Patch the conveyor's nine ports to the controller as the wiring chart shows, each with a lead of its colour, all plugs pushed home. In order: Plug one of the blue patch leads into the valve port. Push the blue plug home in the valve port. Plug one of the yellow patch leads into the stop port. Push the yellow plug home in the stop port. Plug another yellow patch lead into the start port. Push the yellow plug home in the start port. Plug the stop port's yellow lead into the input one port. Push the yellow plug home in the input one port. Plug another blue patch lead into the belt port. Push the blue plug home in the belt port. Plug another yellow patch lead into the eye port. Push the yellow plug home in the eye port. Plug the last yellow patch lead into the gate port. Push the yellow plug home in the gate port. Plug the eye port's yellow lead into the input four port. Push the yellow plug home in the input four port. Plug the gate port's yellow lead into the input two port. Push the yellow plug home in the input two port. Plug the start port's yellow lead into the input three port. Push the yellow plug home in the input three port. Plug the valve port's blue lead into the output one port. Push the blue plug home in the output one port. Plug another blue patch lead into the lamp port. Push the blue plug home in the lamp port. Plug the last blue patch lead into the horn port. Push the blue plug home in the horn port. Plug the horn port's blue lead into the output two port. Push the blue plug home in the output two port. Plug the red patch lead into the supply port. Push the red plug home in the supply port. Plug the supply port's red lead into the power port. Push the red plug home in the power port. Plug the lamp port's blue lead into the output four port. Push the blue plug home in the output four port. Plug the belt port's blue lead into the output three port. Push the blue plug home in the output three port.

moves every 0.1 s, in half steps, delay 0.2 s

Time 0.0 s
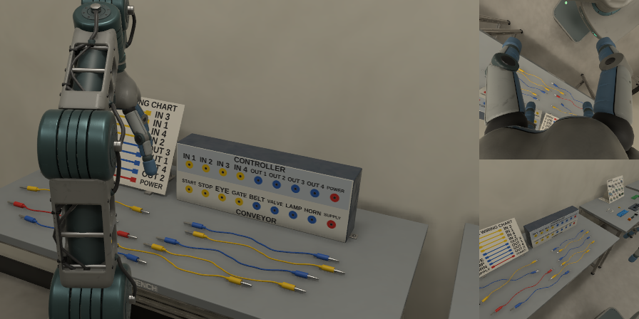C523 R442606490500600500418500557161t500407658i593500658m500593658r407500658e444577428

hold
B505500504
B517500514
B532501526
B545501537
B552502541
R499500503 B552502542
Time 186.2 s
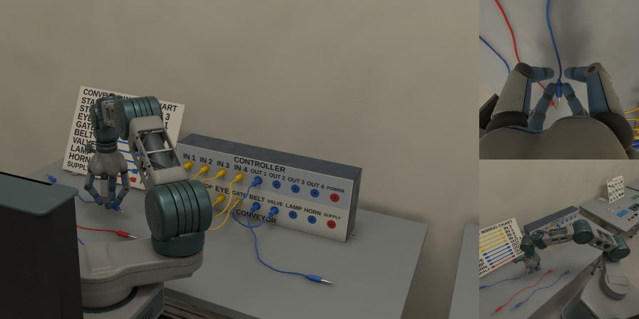C523 R413696617500600500600500500026t500474658i526500658m500519659r481500660e443611558

R597496420497486499500
R603492420497488499500
R598496428497488499500e547442456
R597500435497488499500
R600500438497488499500
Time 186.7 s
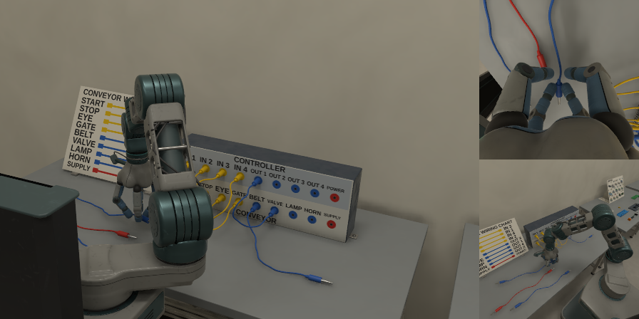C523 R438695598500600501599500512026t500474658i526500658m500519659r481500660e457592542

R605500436499488498500
R605500441499488498500
R602500444497488499500
R604500443498488501500
R604500443500488500500
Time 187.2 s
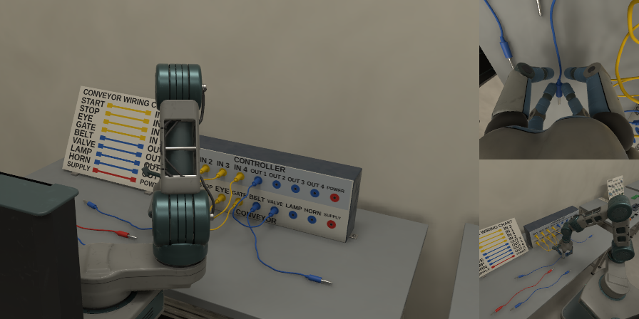C523 R465695582500600500597499523026t500474658i526500658m500519659r481500660e469583528

R602500444499488498500
R598498444497484499500
R593500448497478499500
R586500453500466500500e525506461
R581500455500452500500
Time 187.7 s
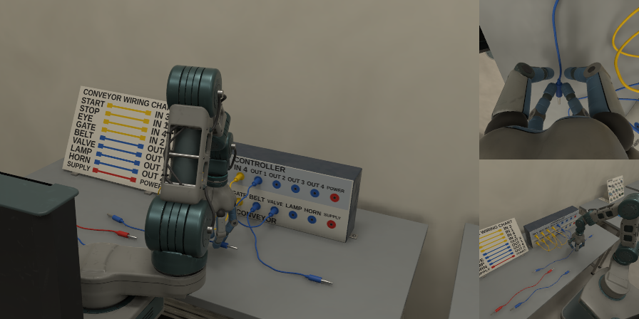C523 R491695566500600500593500536026t500474658i526500658m500519659r481500660e478581515

R588498450499440498500
R598500450499434498500
R606498458499430498500
R605496475500428500500
R587490526500428500500
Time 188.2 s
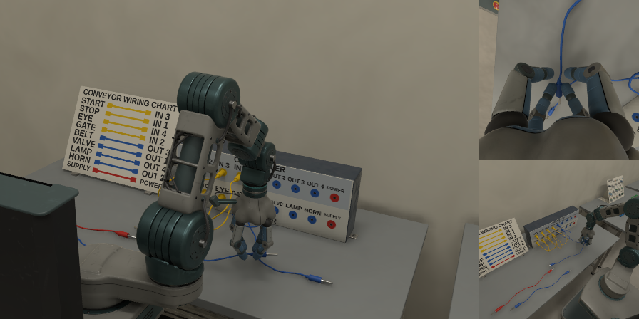C523 R519694553500600500560500580026t500474658i526500658m500519659r481500660e488584506

R562486576499428498500
R534484607499428498500
R516486615499430498500
R511492608501434497500
R512502597501444497500
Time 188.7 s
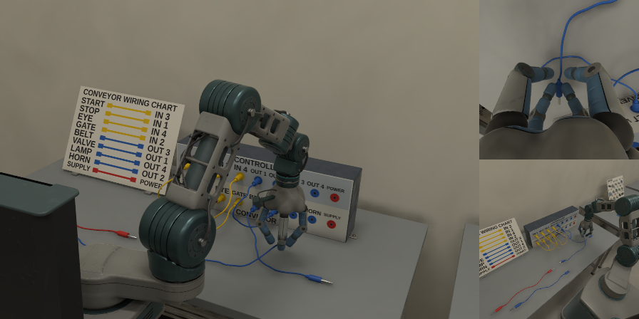C523 R533691568499600500505500600026t500474658i526500658m500519659r481500660e496589516

R515510583499460498500e515542561
R517516571499476498500e515542557
R518520558502488499500
R517520545
R511512526
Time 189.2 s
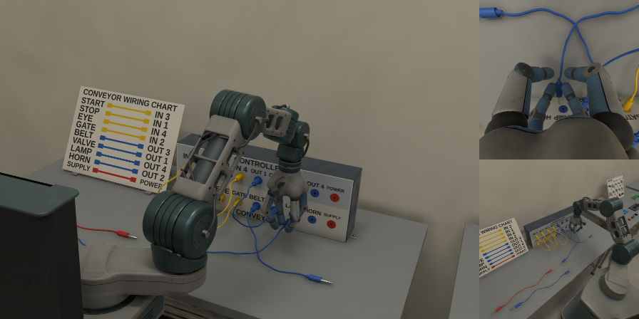C523 R537693590500600499466501594026t500474658i526500658m500519659r481500660e500599534

hold
hold
hold
R493506505
R489510509
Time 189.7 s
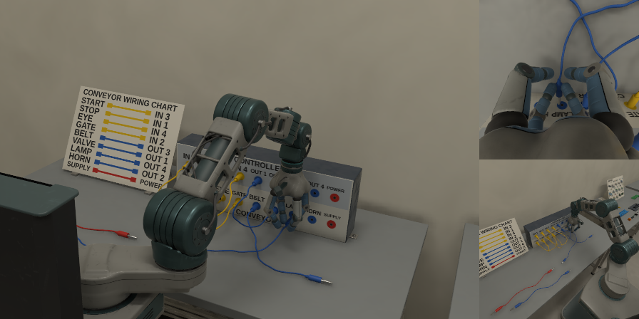C523 R539695595500600500466500594026t500474658i526500658m500519659r481500660e502602540

R492508512
R500502511
R505500511
R505500513
R505500511
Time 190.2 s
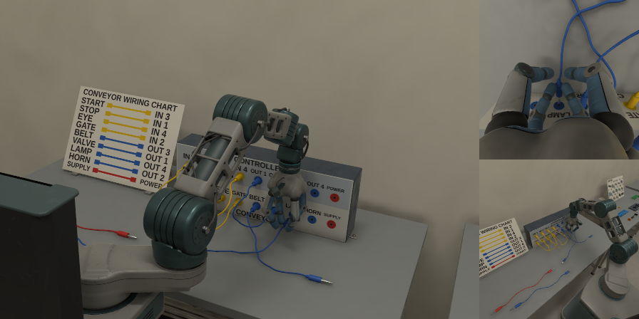C523 R538697597500600500466500594026t500474658i526500658m500519659r481500660e502603541

R505500507
R503500507
R505500511
R505500513
R507500512
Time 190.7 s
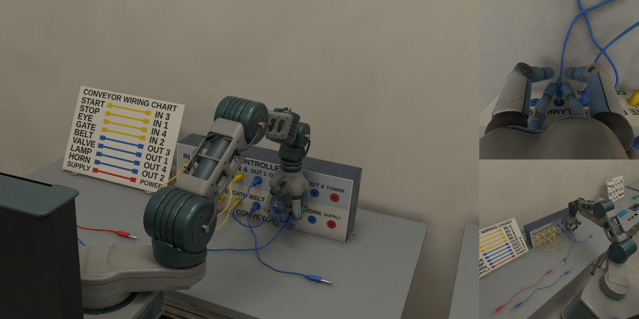C523 R539697600500600500466500594026t500474658i526500658m500519659r481500659e502605543

R505500511
hold
hold
hold
R501500502m500499499r502500499
R500502500504500498500m500501500r499500500
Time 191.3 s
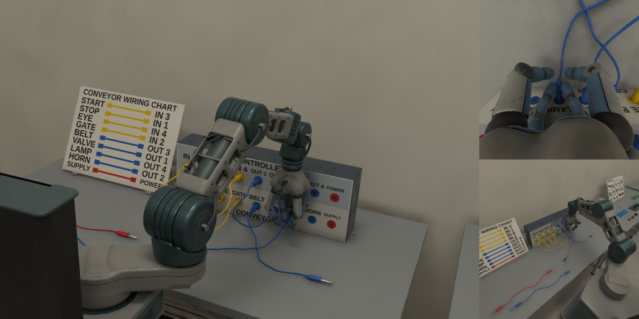C523 R540697601500600500466500594025t500474658i526500658m500518659r481500659e503606545

R498508494516500491500t500498500i502500500m500502500r498500500
R495514489529500486500t500495500i505500500m500503500r496500500
R495512489535500485500t500496500i504500500m500510499r490500499
R496510495533500486500t500500499i500500499m500510498r490500498
R497504499522500491500t500502500i498500500r494500498
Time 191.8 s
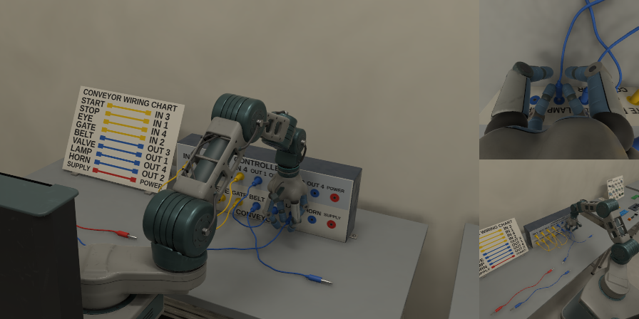C523 R539699600508598517465487593035t500470658i530500658m500524659r475500660e500601535

R497500499509500496500m500501499r499500499
R500500500r502500499
Rm500498500
hold
Rm500499500r501500500
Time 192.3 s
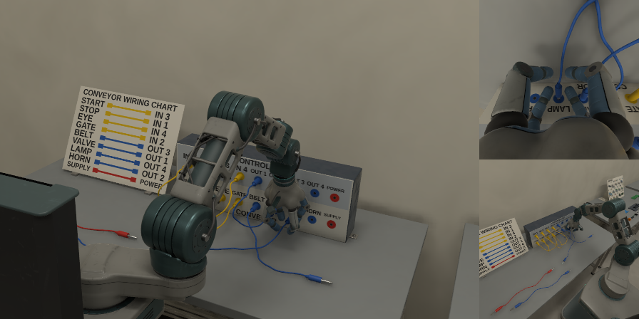C523 R539699600513596527465479591038t500472658i528500658m500529657r471500658e499598531

Rt500512500i488500500m500488500r511500500
Rm500488500r511500500
Rt500508500i492500500m500489500r512500500
R502500499t500503499i497500499m500498499r501500499
R503502501t500507497i489500495m500488495r511500495
R501502502t500513494i480500490m500479489r521500489
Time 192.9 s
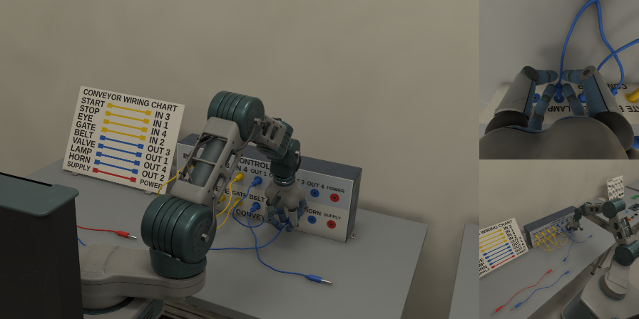C523 R539699600513596527465479591019t500483658i519500658m500521659r478500659e499598531

R502500504t500516491i473500484m500471483r529500484
R503500507t500512493i478500487m500473485r527500485
R505500511i480500488m500475486r525500486
R506500515t500510494
R507500517i481500488
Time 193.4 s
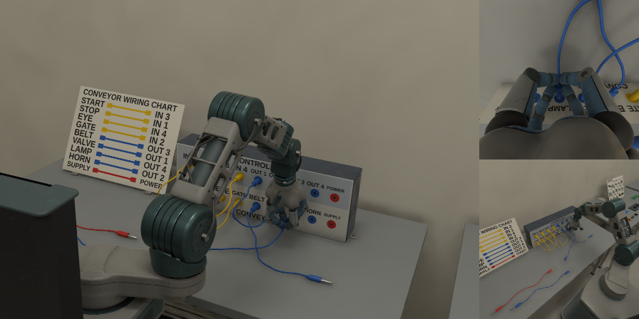C523 R540699600513596526465479591011t500489655i513500656m500519658r480500658e499599531

R508500518i481500489r524500487
R509500520
hold
hold
hold
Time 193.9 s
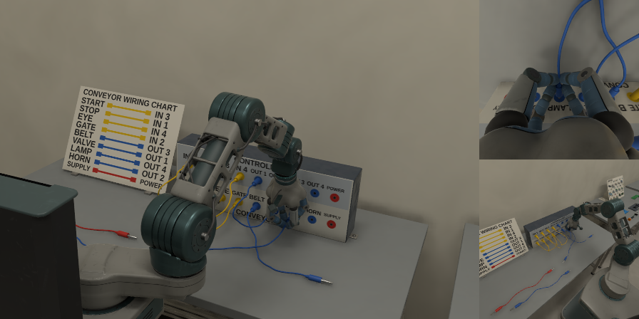C523 R540699602512596526465480592011t500489655i513500656m500519658r480500657e500600533

Ri480500488r525500486
R505500513
R507500517
R510500518
R510500520
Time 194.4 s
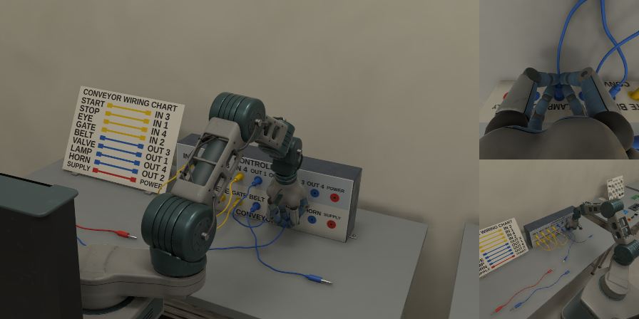C523 R541699602512596526465480591011t500489655i513500656m500519658r480500657e500600533

R508500518
hold
hold
R507500517
hold
hold
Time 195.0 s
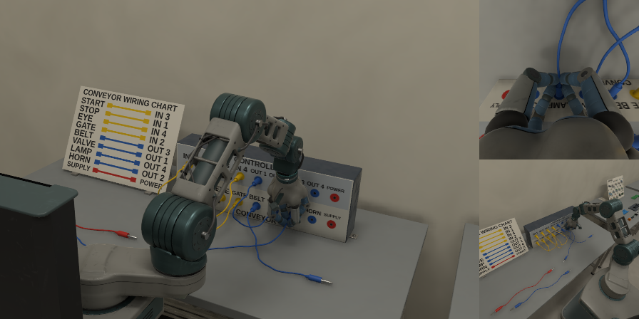C523 R541699604512596526465480592011t500489655i513500656m500519658r480500657e500601534

R504500509i481500488
R498498496t500505497i488500493m500482490r518500491
R491490478t500493501i502500499m500496497r504500497
R480478457t500486502i512500501m500506499r495500499e483476455
R469462431t500485503i514500502m500508500r495500500
R464446420500502500500t500489502i513500502r494500501
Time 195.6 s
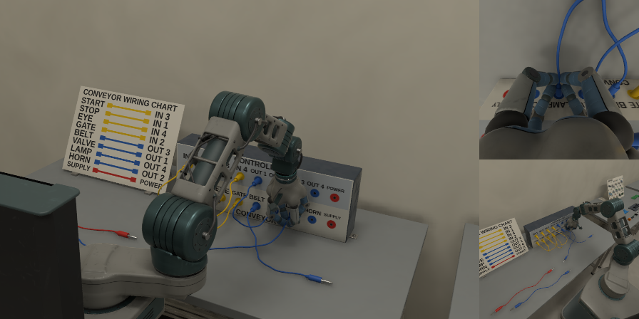C523 R540698602513595527464479591014t500486655i514500656m500519657r478500658e499599532

R463446422496514502500t500496501i505500501
R459452424493528505500m500501500r499500500
R444460424493540505500t500501500
R424470428492548506500
R401486446490554508500
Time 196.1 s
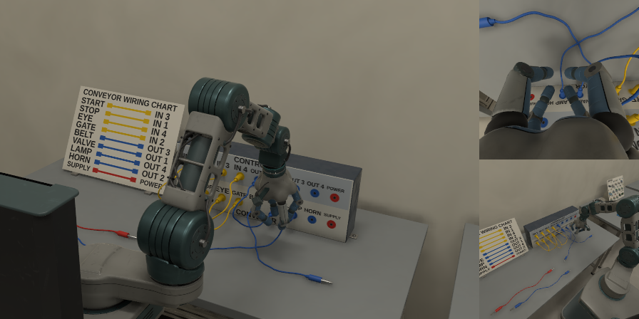C523 R530685581515596523478481596035t500473658i527500657m500526658r474500658e490587514

R385500468491556510500
R377510482493556509500
R373514488493556509500
R374514490493556509500e471500512
R375514492494556511500e473504513
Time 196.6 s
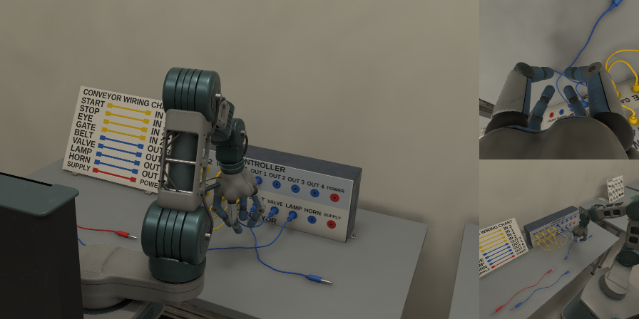C523 R502684571516598510527486595034t500473658i527500657m500526657r474500658e477580506

R375514492497554512500
R375516492498554512500
R376516489498556512500
R376514489501554513500
R381514489503552512500
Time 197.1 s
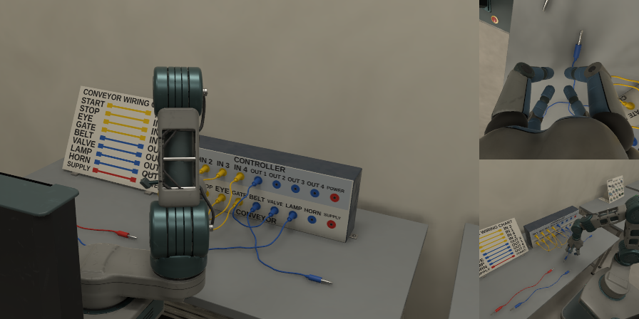C523 R470688568510599500571493570034t500473658i527500657m500526657r474500658e470581510

R390514490502548510500
R404512493502542510500
R422508494501534508500
R453504496502520506500
R482502499
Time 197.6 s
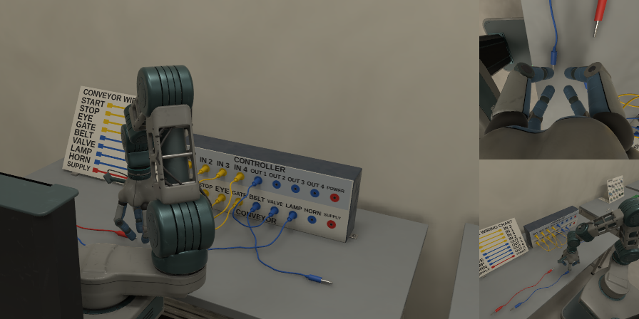C523 R441691566502600499594498533034t500473658i527500657m500526657r474500658e464581514

hold
hold
R484526509498502501500
R468554518
R467564518
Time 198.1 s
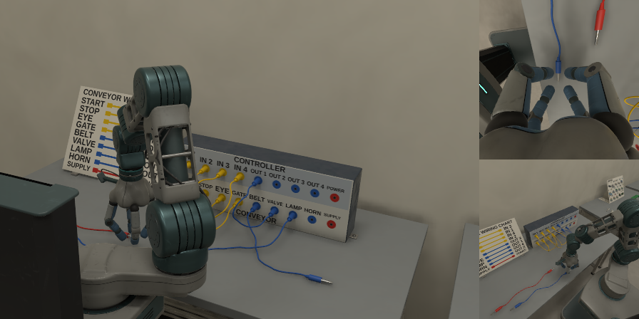C523 R437692566500600500596500527034t500473658i527500657m500526657r474500658e462582515

R477554512501500502500
R491542504
R496532502
R498518501
hold
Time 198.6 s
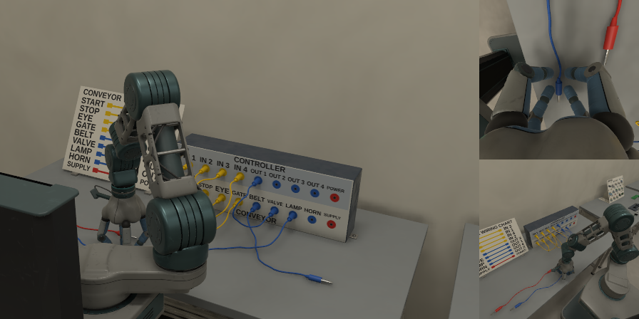C523 R431706569500600499596500526034t500473658i527500657m500526657r474500658e456587526

hold
hold
Rm500493501r507500501
hold
Rm500493500r507500500
Rm500492499r508500499
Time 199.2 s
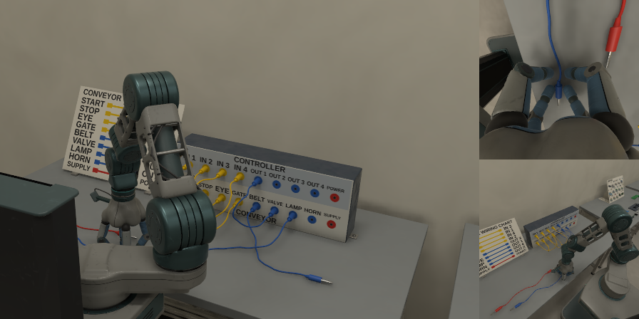C523 R431707569500600499596501527031t500473658i527500657m500523658r477500658e455588528

Rm500491498r510500498
Rm500490498r511500497
Rm500488496r514500495
Rm500485494r515500493
Rm500485493
Rr514500494
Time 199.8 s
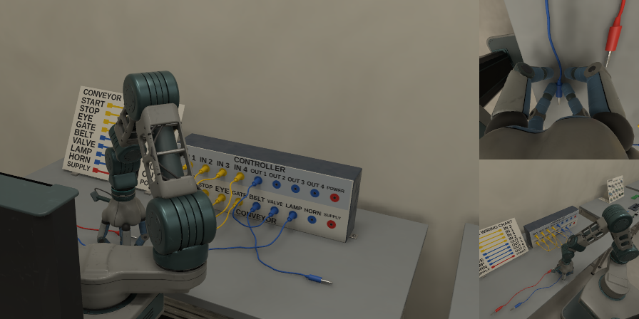C523 R431707569500600499596500527027t500473658i527500657m500519660r481500660e455588527

hold
hold
R500496500
R500490500
R500476500
R500464500
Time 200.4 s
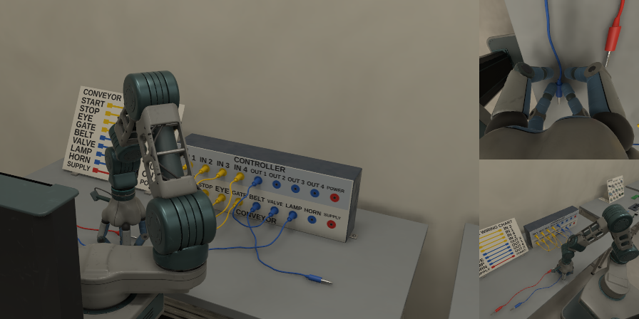C523 R431707569500600499596501527027t500473658i527500657m500519660r481500660e455588527

R500454500
R500452500
R500468500
hold
hold
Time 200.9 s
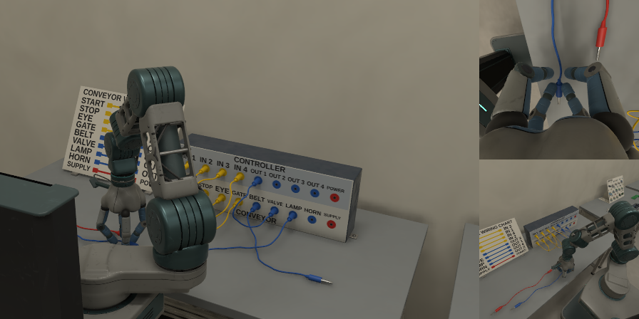C523 R431696569499600500596501527027t500473658i527500657m500519660r481500660e458584522

hold
R536498493
R574496486
R601496481500498500500
R608496478
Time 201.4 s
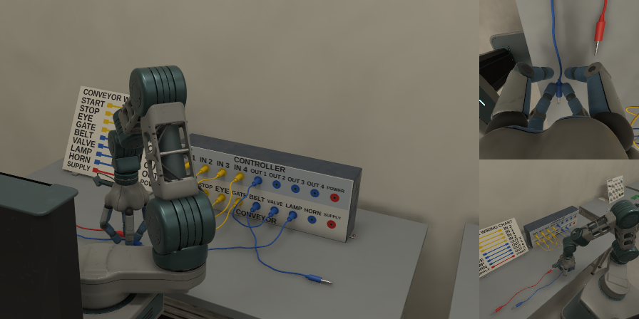C523 R436696568500600499596500527027t500473658i527500657m500519660r481500660e460583520

R612496477500496500500
R612496472
R611498469499498498500
R610498467499498498500
R609498465499496498500
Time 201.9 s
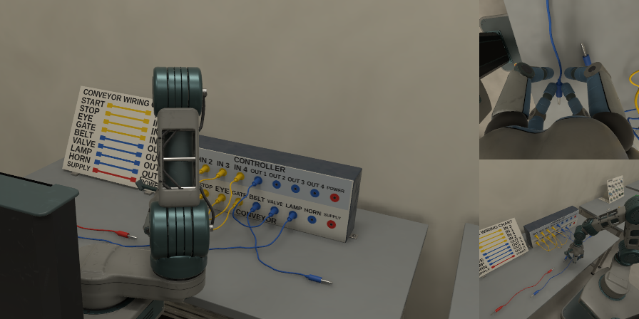C523 R464695561499600500596501529027t500473658i527500657m500519660r481500660e470581510

R609500461
R609500461499498498500
R607500461499498498500e526508474
R607500461499496498500
R607500459500496500500
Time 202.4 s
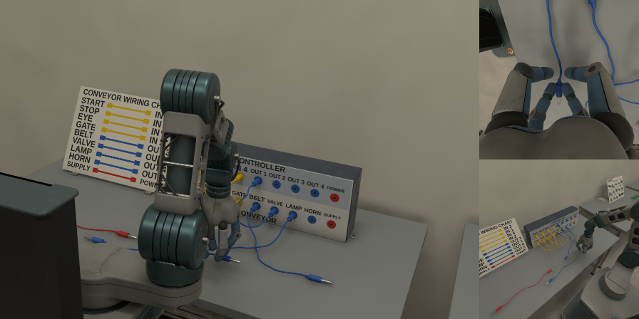C523 R496694550499600499595501532027t500473658i527500657m500519660r481500660e478581500

R600500464500488500500
R590500466499478498500
R586500466499464498500
R589498469501450497500
R599498471502438499500
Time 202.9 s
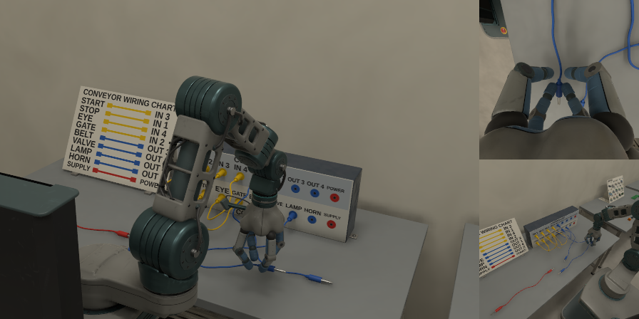C523 R520694541499600499590501544027t500473658i527500657m500519660r481500660e486583498

R603498481500432500500
R593494520499430498500
R572490563499430498500e543536545
R539488597499430498500
R513488609499430498500
